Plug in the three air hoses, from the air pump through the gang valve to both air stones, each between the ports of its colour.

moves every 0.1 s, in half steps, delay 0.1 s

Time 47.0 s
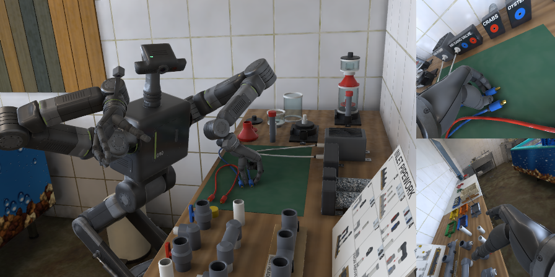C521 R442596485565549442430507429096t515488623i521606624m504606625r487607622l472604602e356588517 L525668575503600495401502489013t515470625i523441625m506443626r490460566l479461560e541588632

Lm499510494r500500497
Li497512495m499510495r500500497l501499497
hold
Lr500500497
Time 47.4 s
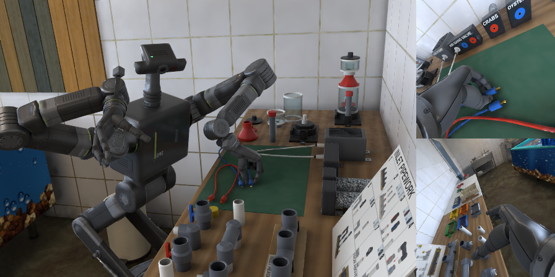C521 R442596485565549442430507429096t515488623i521606624m504606625r487607622l472604602e356588517 L525668575503600495401502489008t515468625i523444625m506445624r490460562l479461556e541588632

L504494504i498513495r500499497l500500498
L504474504
L506460508500494500500r500499497l500500498
L510456514498482502500
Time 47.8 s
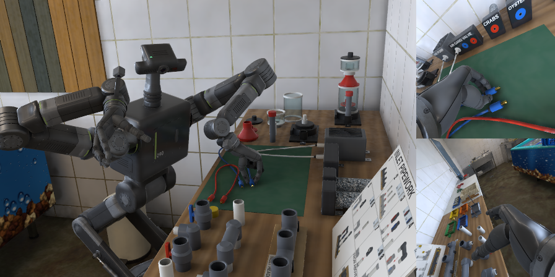C521 R443596485565549442430507429096t515488623i521606624m504606625r487607622l472604602e356588517 L525667575503600495401502488008t515467625i523443625m505444625r490459559l479460553e541587632

L515466523496472502500
L521474527494466504500r500499499l500499499
L523480529494462504500
L525480529494460506500
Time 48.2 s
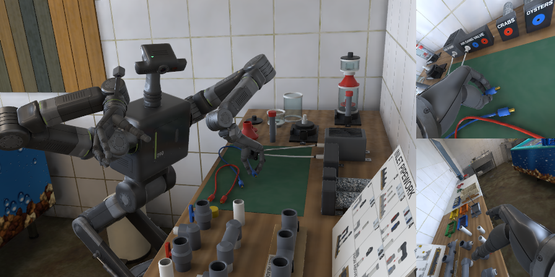C521 R442596485565549442430507429096t515488623i521606624m504606625r487607622l472604602e356588517 L528660579502600493404500472008t515467625i523443625m505444625r490459557l479460552e541585637

L523482529494460506500m500511494r499499499l500499499
L523482531494460506500
L523486531494460506500e503494528
L525488531496460506500e501490528
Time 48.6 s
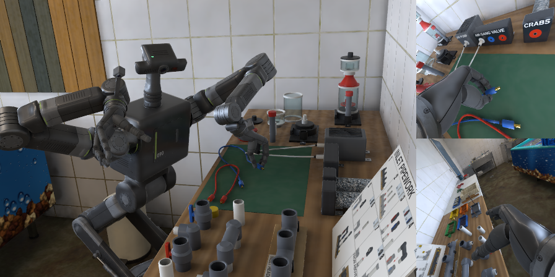C521 R443596485565549442430507429096t515488623i521606624m504606625r487607622l472604602e356589517 L532656584501599489415495447008t515467625i523443625m505444625r490458556l478459551e542585643

L525490531496462506500e493480526
L525494533496462508500e495482530
L525496533494460508500
L527500533494460508500
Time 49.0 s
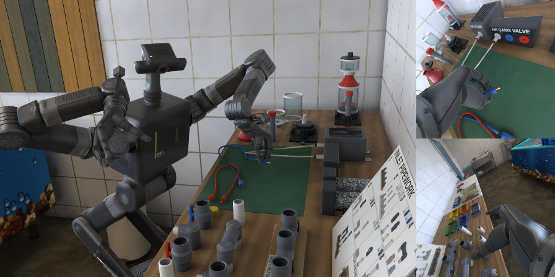C521 R442596485565549442430507429096t515488623i521606624m504606625r487607622l472604602e356588517 L537655589500599485433489427008t515467625i523443625m506444625r490457556l478458551e542582648

L527502533496462508500
L527502535496462510500
L525502533496462510500
L525502533496462510500
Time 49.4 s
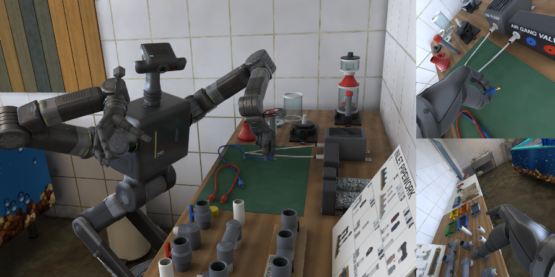C521 R443596485565549442430507429096t515488623i521606624m504606625r487607622l472604602e356588517 L543655596498598482456483412008t515467625i523443625m506444625r490457556l478458551e544584655

L527502529496466508500
L533500521496470508500
L540502511498480506500e504508512
L546502499
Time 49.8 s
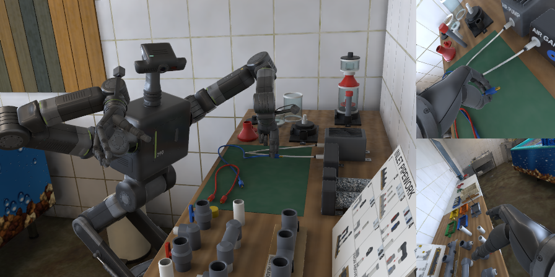C521 R443596485565549442430507429096t515488623i521606624m504606625r487607622l472604602e356588517 L548655601497598478479478405008t515467625i523443625m506444625r490457556l478458551e545587662

L540502493500498500500
L528500493
L516498497
L510498498
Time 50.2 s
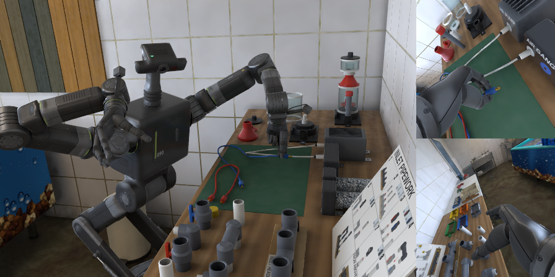C521 R443596485565549442430507429096t515488623i521606624m504606625r487607622l472604602e356588517 L556656600497597478484477404008t515467625i523443625m506444625r490457556l478458551e546588661

L506498500
L504498500
hold
hold
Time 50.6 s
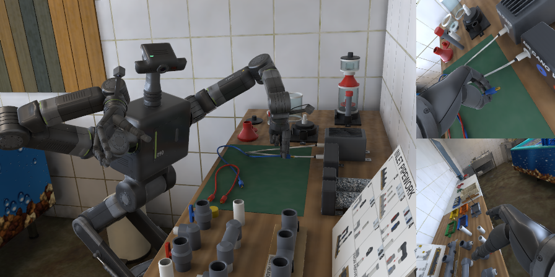C521 R443596485565549442430507429096t515488623i521606624m504606625r487607622l472604602e356588517 L558656599497597478483477404008t515467625i523443625m506444625r490457556l478458551e546588660

hold
L516504499
L534510493498498498500
L552516486498498496500
L563518484498498496500
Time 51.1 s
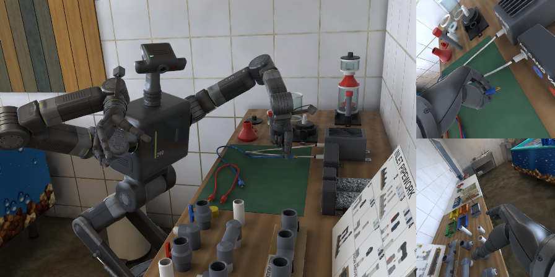C521 R442596485565549442430507429096t515488623i521606624m504606625r487607622l472604602e356588517 L561657599498597477484477404008t515467625i523443625m506444625r490457556l478458551e547589660

L565516484
L558510486
L548504488500500498500
L536500491e499500476
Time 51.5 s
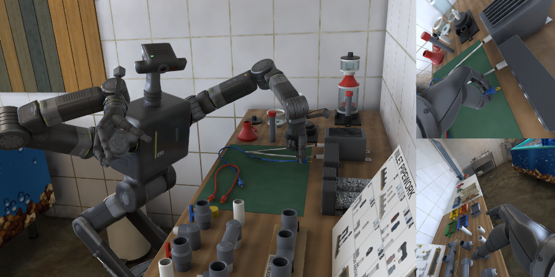C521 R443596485565549442430507429096t515488623i521606624m504606625r487607622l472604602e356588517 L573660595499597477484477404008t515467625i523443625m506444625r490457556l478458551e548593655

L522498497e498498486
hold
L500498502
hold
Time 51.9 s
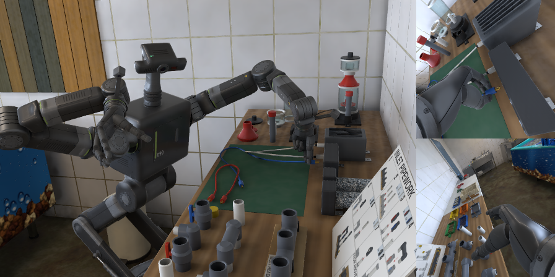C521 R443596485565549442430507429096t515488623i521606624m504606625r487607622l472604602e356588517 L578661593500597477484477404008t515467625i523443625m506444625r490457556l478458551e548594652

hold
L506498498498498498500
L514496496
L522498495
L526498495
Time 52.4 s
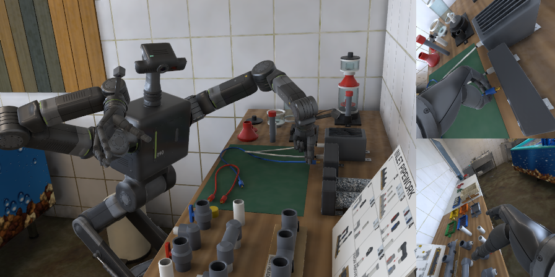C521 R443596485565549442430507429096t515488623i521606624m504606625r487607622l472604602e356588517 L580660593501597476485477404008t515467625i523443625m506444625r490457556l478458551e548594651

L526498495
L522496497
L516496497
hold
